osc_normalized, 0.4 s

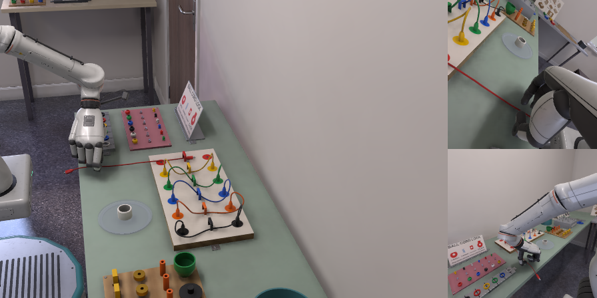R 419 -69 12, 0 0 -100, -20 -98 0, 6, tips 24 47 155, 26 86 157, 9 62 105, -14 57 94, -30 56 85. Base. Camera 387 -1562 1002, 25 81 -53, 96 -27 4

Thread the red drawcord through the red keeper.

[0.002, -0.008, -0.087, 0.000, 0.000, 0.000, 0.91, 0.000, 0.000, 0.000, 0.000, 0.000, 0.000, 0.000, 0.000, 0.000, 0.000, 0.000, 0.000, 0.000, 0.000, 0.000, 0.000, 0.000, 0.000]
